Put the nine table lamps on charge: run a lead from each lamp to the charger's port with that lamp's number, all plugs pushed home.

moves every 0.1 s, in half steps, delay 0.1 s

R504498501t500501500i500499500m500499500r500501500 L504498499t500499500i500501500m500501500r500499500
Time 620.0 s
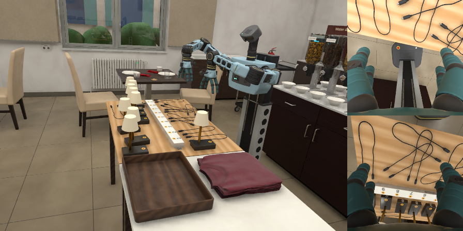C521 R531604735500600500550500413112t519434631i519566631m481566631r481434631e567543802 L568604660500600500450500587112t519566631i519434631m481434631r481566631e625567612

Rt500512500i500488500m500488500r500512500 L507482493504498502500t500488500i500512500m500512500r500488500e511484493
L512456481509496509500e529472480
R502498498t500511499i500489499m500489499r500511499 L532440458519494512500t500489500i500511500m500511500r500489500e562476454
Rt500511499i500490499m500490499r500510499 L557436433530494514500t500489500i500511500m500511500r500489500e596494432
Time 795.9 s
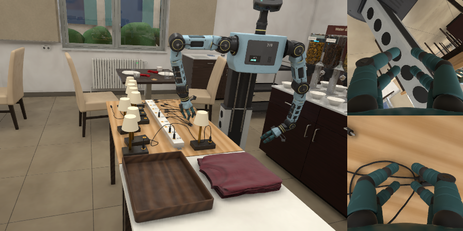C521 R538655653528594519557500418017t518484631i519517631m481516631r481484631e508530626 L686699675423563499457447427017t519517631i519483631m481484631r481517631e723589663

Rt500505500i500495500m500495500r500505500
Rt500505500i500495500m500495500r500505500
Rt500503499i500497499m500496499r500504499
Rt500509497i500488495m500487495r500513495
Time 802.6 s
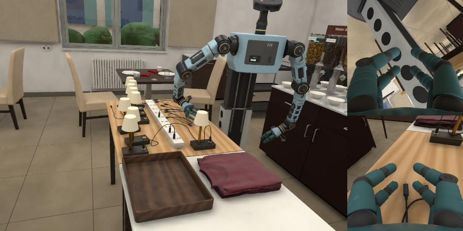C521 R550650648557533425420500439026t518479631i519521631m481521631r481479631e523572643 L686699675423563499457447427017t519517631i519483631m481484631r481517631e722589663

R498542498500494500500
R500542498
R500534498
R502526498
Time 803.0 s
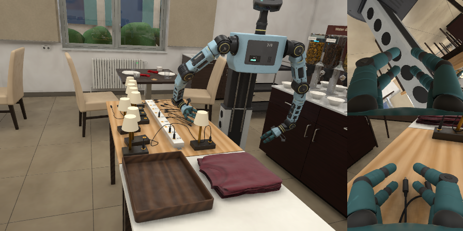C521 R549656648560532427422500437026t518479631i519521631m481521631r481479631e527576646 L686699675423563499457447427017t519517631i519483631m481484631r481517631e723589663

R502516500
hold
hold
Rt500504500i500496500m500495500r500504500
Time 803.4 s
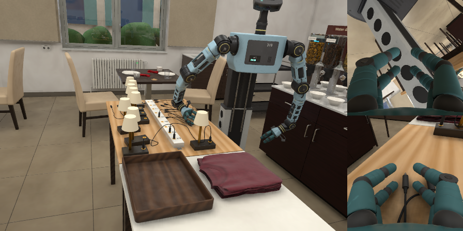C521 R550659648560533427422500437026t518479631i519521631m481521631r481479631e530578648 L686699675423563499457447427017t519517631i519483631m481484631r481517631e722589663

hold
R500500498i500496500r500505500
Rt500504500i500496500m500495500r500505500
Ri500496500m500495500r500505500
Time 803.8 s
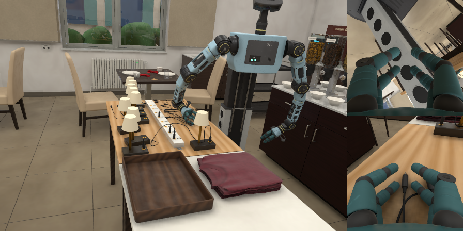C521 R550659648559533427422500437018t518482631i519517631m481518631r481483631e530578648 L686699675423563499457447427017t519517631i519483631m481484631r481517631e722589663

Rt500504500i500496500m500495500r500505500
Rt500504500i500496500m500495500r500505500
Ri500496500m500495500r500505500
Rt500504501i500496501m500499500r500499500
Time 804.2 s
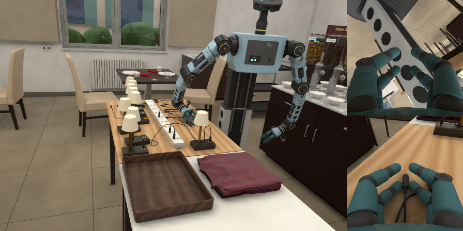C521 R550659648559533427422500437009t518487631i519512631m481514632r481487631e530578648 L686699675423563499457447427017t519517631i519483631m481484631r481517631e722589663

Rt500504500i500496500
Rt500504500i500495500m500500499r500499499
Rt500505500i500494500
Rt500505500i500495500
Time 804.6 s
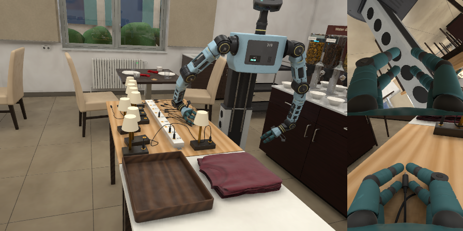C521 R550659648559533427422500437000t518492631i519508631m481514631r481486631e530578648 L686699675423563499457447427017t519517631i519483631m481484631r481517631e722589663

Rt500505500i500494500
Rt500497500i500503499m500495500r500504500
R500490500t500496499r500505500
R500476500m500494500r500505500
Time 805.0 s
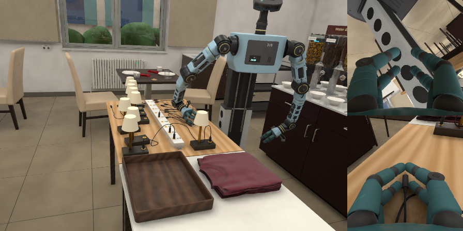C521 R550659648559533427422500437000t518492632i519508632m481514632r481487631e530578648 L686699675423563499457447427017t519517631i519483631m481484631r481517631e722589663

R500458500m500494499r500505500
R500446498i500501500m500494498r500506499
R500454498m500493498
Rr500507497
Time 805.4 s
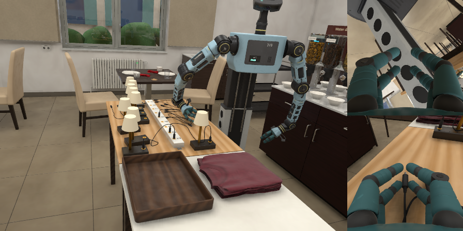C521 R550654648559533427422500437003t518490631i519509631m481513632r481487633e525574645 L686699675423563499457447427017t519517631i519483631m481484631r481517631e722589663

Rm500493497
Rm500492497r500508497
Rm500492496
Rm500492496r500508497
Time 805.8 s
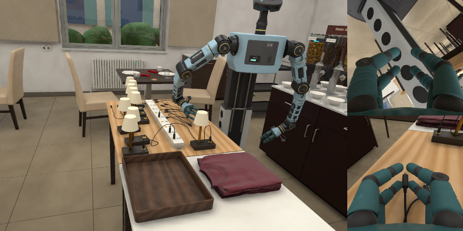C521 R550651648559533427422500437003t518490631i519510631m481512632r481488632e523571643 L686699675423563499457447427017t519517631i519483631m481484631r481517631e722589663

Rm500491496r500509496
R498500498507502505500
R493502493515504512500m500490496r500509496
R481498488522506519500r500510496
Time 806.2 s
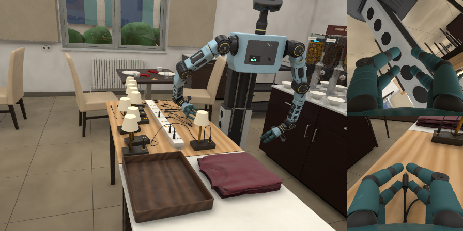C521 R549651648559535427422500438003t518490631i519510631m481512632r481488632e522570642 L686699675423563499457447427017t519517631i519483631m481484631r481517631e722589663

R468494480529504524500e456440452
R455490474535502527500m500489496
R443486470539502529500m500489495r500511495
R434482467541502529500m500488495
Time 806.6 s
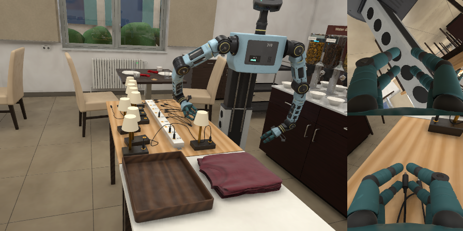C521 R544651645551553433420500439003t518490631i519510631m481512632r481488632e514559634 L686699675423563499457447427017t519517631i519483631m481484631r481517631e723589663

R428480466541502529500
R422478466539500529500m500488495r500512495
R420478465539500529500
R416478465539500529500m500487495r500513495
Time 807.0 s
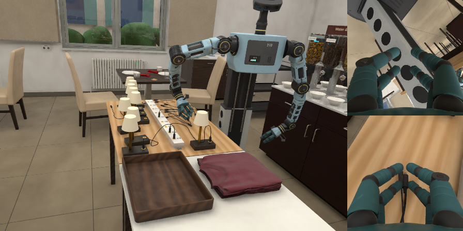C521 R532648640540574446420500440004t518490631i519510631m481512632r481488632e508541629 L686699675423563499457447427017t519517631i519483631m481484631r481517631e723589663

R416478467541502529500
R416480467541502529500m500487494
R420480467541500529500m500486494r500514494
R423482470541500529500
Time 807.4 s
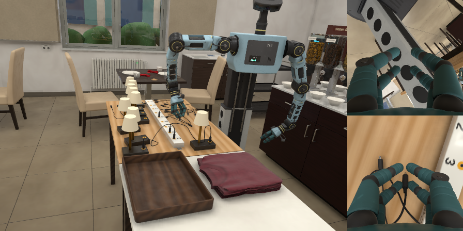C521 R518646636527590464419501441004t518490631i519510631m481512631r481488632e508524627 L686699675423563499457447427017t519517631i519483631m481484631r481517631e723589663

R427482472541500529500m500486494
R431482475541502529500r500515494
R436482478541502529500m500485494
R444482481541502529500r500516494
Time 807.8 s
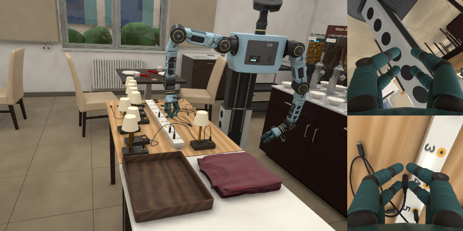C521 R507644632512598485419502441004t518490631i519510631m481512631r481488632e509514626 L686699675423563499457447427017t519517631i519483631m481484631r481517631e723589663

R450482483540502531500r500516493
R457482486540502531500m500484493
R463484489541502529500r500516493e520494422
R473492492539502527500r500517493e520506420
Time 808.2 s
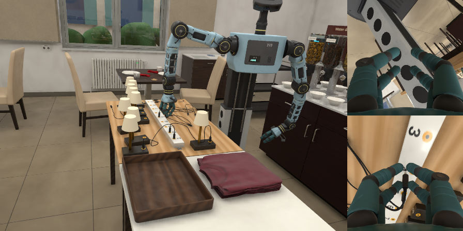C521 R499641630498600505418501442004t518490631i519510631m481512632r481488632e510511622 L686699675423563499457447427017t519517631i519483631m481484631r481517631e723589663

R482500496535502525500r500517492e517518432
R488510498530504520500m500483492e507526461
R492514503524504515500
R495514505m500482492r500518492
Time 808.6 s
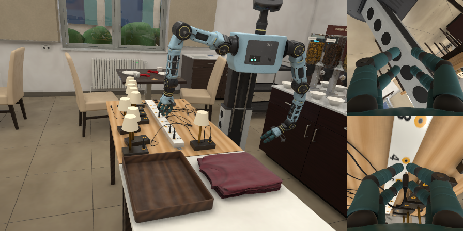C521 R494641630484595526417501444004t518490631i519510631m481512632r481488632e513514611 L686699675423563499457447427017t519517631i519483631m481484631r481517631e722589663

hold
R500502502504500502500
Rr500518491
Rm500481491
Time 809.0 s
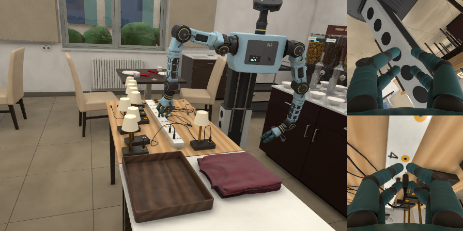C521 R494642630482593531417502445004t518490631i519510631m481512632r481488632e513515611 L686699675423563499457447427017t519517631i519483631m481484631r481517631e722589663

Rr500519491
hold
R502502498m500480491
R509520489502500500500
R517536480504500501500r500520490
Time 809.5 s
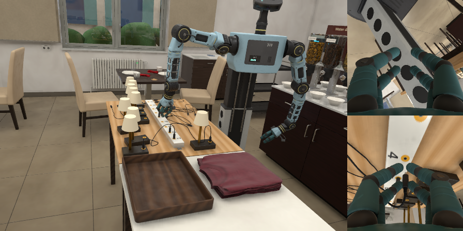C521 R494643630481593532417502445004t518490631i519510631m481512632r481489632e512516611 L686699675423563499457447427017t519517631i519483631m481484631r481517631e722589663

R516540482m500480490
R509532489m500479490
R505522495
R502514498
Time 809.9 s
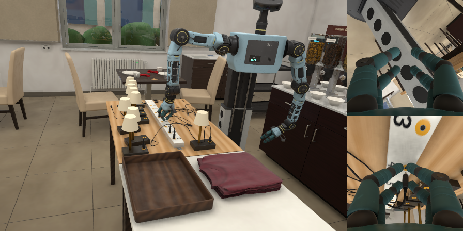C521 R496648628481592533417503445004t518490631i519510631m481512632r481489632e510522614 L686699675423563499457447427017t519517631i519483631m481484631r481517631e722589663

R504512499r500521489
R502510500m500478489
R502508500494500497500
R502506502491500495500
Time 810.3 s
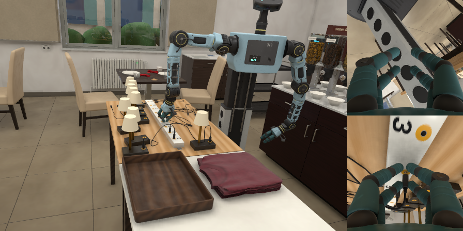C521 R496650627481592533417503445004t518490631i519510631m481512632r481489631e510524616 L686699675423563499457447427017t519517631i519483631m481484631r481517631e722589663

R500506502491500495500r500521489
Rm500477489
R502510500r500522489
R502516498m500477488
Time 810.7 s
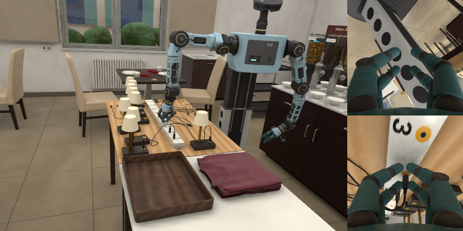C521 R496651628483594530417502445004t518490631i519510631m481511632r481489631e510523616 L686699675423563499457447427017t519517631i519483631m481484631r481517631e722589663

R504518499
R502520500
R498518504498500498500m500477488r500523488
R495514507
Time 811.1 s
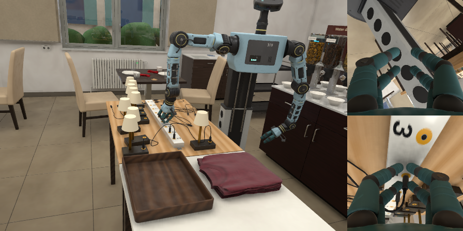C521 R496652627483594530417502445004t518490631i519510631m481511631r481489631e509525617 L686699675422563499458447427017t519517631i519483631m481484631r481517631e722589663

R497510506m500477489
R498510502r500524488
R500506500i500501500
R500500500m500477489
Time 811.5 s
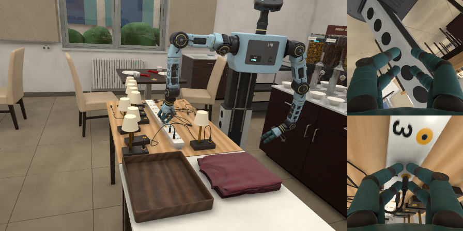C521 R496652628483594529417502445003t518490631i519509631m481510631r481488631e509525617 L686699675422563499458447427017t519517631i519483631m481484631r481517631e722589663

R500496502r500525487
R500494502
hold
Rm500476489r500526487
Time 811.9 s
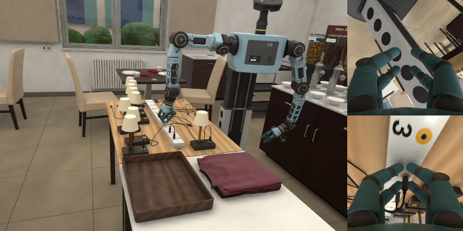C521 R496652627484594529417503445004t518490631i519510631m481511631r481488631e510524616 L686699675423563499457447427017t519517631i519483631m481484631r481517631e722589663

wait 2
Rr500526486
Rm500475488
Rm500475487
Rr500527485
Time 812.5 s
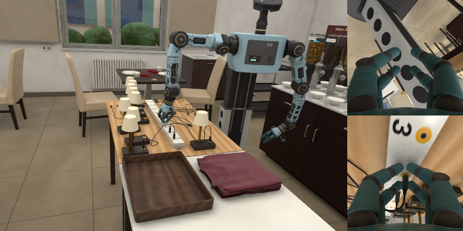C521 R496652627484594529417503445004t518490631i519510631m481511632r481489632e510524616 L686699675423563499457447427017t519517631i519483631m481484631r481517631e722589663

R502498502
hold
Rm500475486
R504498502
Rr500528484
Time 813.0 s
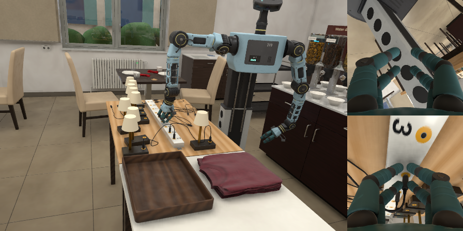C521 R496652628484594529417503445004t518490631i519510631m481511632r481489632e510523616 L686699675423563499457447427017t519517631i519483631m481484631r481517631e722589663

Rm500475486
hold
Rm500475485
R502498502501500496500r500528483
R502498502499502490500m500474485
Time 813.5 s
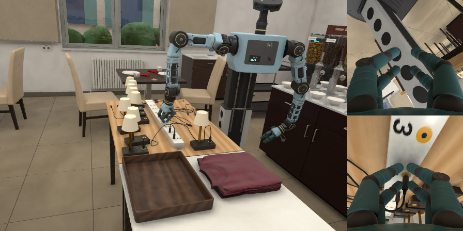C521 R496652628484594529417503445004t518490631i519510631m481511631r481489632e510523616 L686699675423563499457447427017t519517631i519483631m481484631r481517631e722589663

R502498502496502485500r500529483
R502496502490502487500
R500496502485502488500
R500496502483500488500
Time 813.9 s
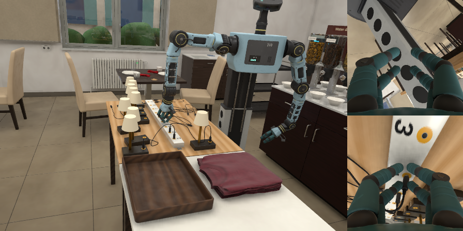C521 R496651628491596526417507445004t518490631i519510631m481511631r481489632e510523615 L686699675423563499457447427017t519517631i519483631m481484631r481517631e722589663

R500500502489500493500r500529482
R502506500498500500500
R504510499505500505500m500473485e501516490
R507514495e501516490
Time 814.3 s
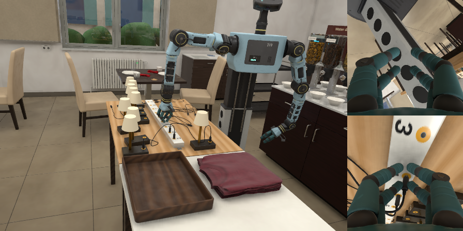C521 R496651628494597521417507445004t518490631i519510631m481511631r481489631e510522616 L686699675423563499457447427017t519517631i519483631m481484631r481517631e722589663

R507516493e501516496
R505518495r500530482
R502516500
R499508508m500496498r500504498
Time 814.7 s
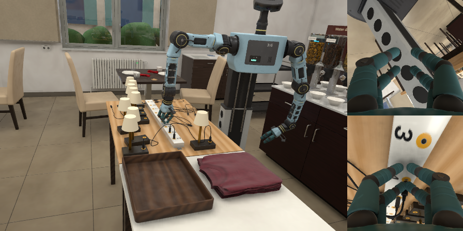C521 R497653627492597524417506445003t518490631i519509630m481506629r481496629e510524615 L686699675423563499457447427017t519517631i519483631m481484631r481517631e723589663

R496508514m500503501r500496501
R494508515i500501501m500505501r500494502
R492508517i500501502m500504502r500494502
Ri500502501m500503501r500497501
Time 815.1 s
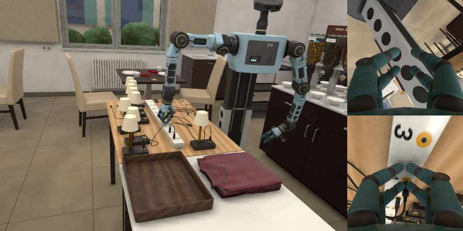C521 R496653627492597523417506445002t518490631i519509630m481509630r481491630e510524615 L686699675422563499458447427017t519517631i519483631m481484631r481517631e723589663

R495508509t500503499i500498500m500497499r500504499
R498508502t500505498i500496498m500492497r500507497
R500506498r500507497
R502506498
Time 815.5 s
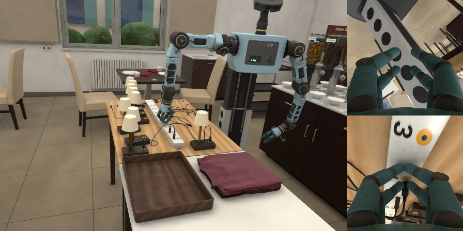C521 R496653628492597523417506445000t518493630i519506629m481510630r481491630e510524615 L686699675422563499457447427017t519517631i519483631m481484631r481517631e723589663

R502502498
R502496502
R499492504
R499488504r500507497
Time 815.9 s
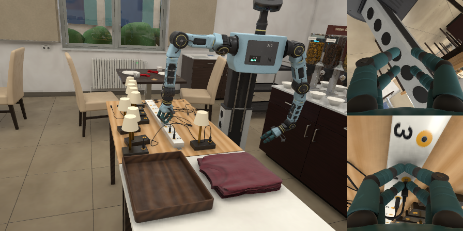C521 R496653627492597523417507445000t518493629i519506629m481510630r481491630e510524615 L686699675423563499457447427017t519517631i519483631m481484631r481517631e723589663

R499488504t500503499i500496499m500491497r500508497
Ri500495498m500491496r500508497
Rt500497502i500504503m500503502r500496503
Rm500504502
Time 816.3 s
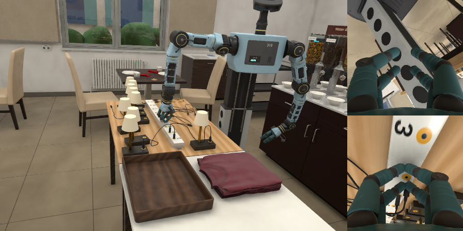C521 R496652628492597523417507445000t518493630i519506629m481507630r481493629e510523614 L686699675423563499457447427017t519517631i519483631m481484631r481517631e723589663

Rr500496502
Rr500498500
R502498500i500501500
R502490500
R502476502
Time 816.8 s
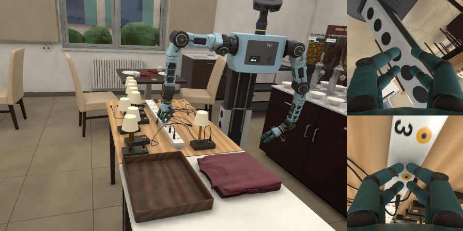C521 R496652628492597523417507445003t518490631i519510631m481510631r481490631e510522614 L686699675423563499457447427017t519517631i519483631m481484631r481517631e723589663

R499464504
R493460509
R492462513
R490466517
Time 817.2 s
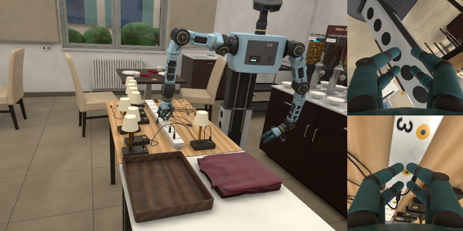C521 R495647628492597523417506445004t518490631i519510631m481510631r481490631e512517612 L686699675423563499457447427017t519517631i519483631m481484631r481517631e723589663

R492474515
R494484511
hold
hold
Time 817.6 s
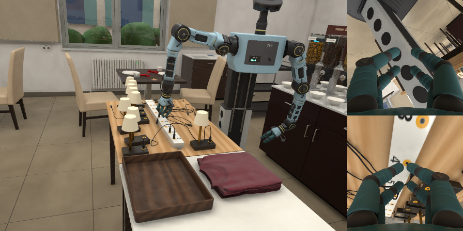C521 R494643631492597523417506445004t518490631i519510631m481510631r481490631e512514613 L686699675423563499457447427017t519517631i519483631m481484631r481517631e723589663

hold
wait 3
R500498498
hold
hold
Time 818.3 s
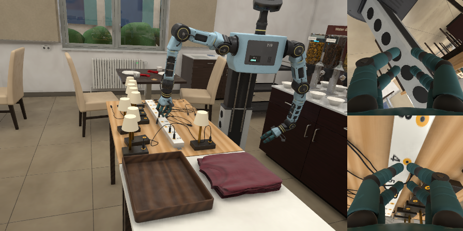C521 R494643630492597523417507445004t518490631i519510631m481510631r481490631e512514614 L686699675423563499457447427017t519517631i519483631m481484631r481517631e723589663

hold
Rt500494500i500505500m500505500r500495500
Rt500489500i500511500m500511500r500489500
hold
hold
